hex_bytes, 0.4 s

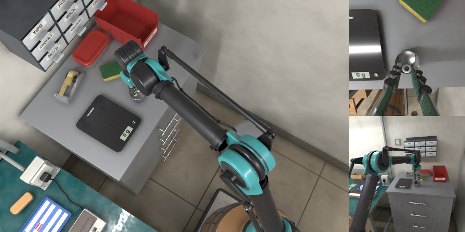R -130 1110 508, 0 100 -1, 72 0 70, 23. Camera 1199, 1 94 34, 100 -1 0

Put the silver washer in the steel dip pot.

83E7EF86F7F980A80BD16
